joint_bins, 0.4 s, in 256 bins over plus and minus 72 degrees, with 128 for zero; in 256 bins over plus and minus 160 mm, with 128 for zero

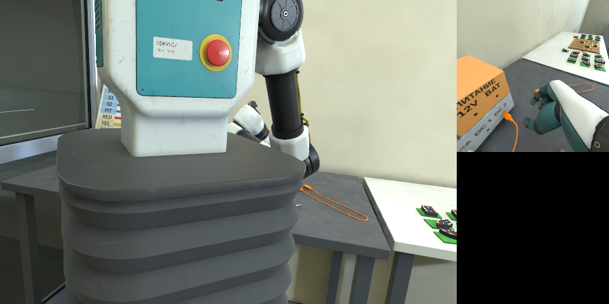R joints 6 25 93 -24 -88 128, 434 -522 124, 52 -27 -81, -46 -89 0, 17, tips 16 25 125, 15 69 125, 6 44 74, -10 40 66, -22 39 59. Torso joints 417. Base. Camera -502 146 395, 86 -45 -23, -45 -89 6

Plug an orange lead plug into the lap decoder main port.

128 128 128 128 128 128 44 128 128 128 128 128 128 128 128 128 128 128 128 128 128 128 128 78 89 136
